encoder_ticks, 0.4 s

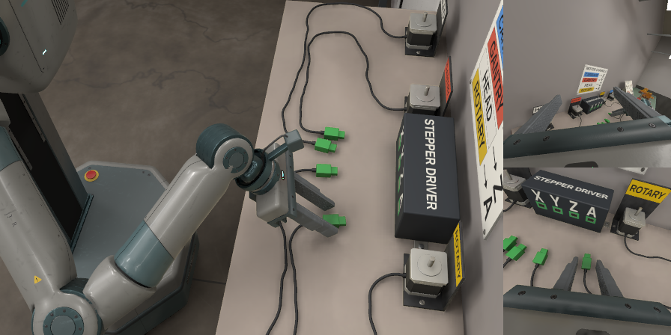R joints 39 42 -36 120 -145 87 39, 673 -258 25, 65 9 -76, 14 -99 0, 44. L joints 33 59 -5 114 -75 47 3, 635 301 332, 63 -77 -7, -68 -59 44, 128. Torso joints 665. Camera 637 -783 870, -11 59 -80, 99 13 -3
2490,2522,1641,3415,398,3041,2491,44,2423,2718,1997,3347,1197,2579,2079,128,665

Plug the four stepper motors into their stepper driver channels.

2486,2519,1638,3406,393,3033,2489,44,2422,2718,1997,3347,1198,2579,2078,128,665
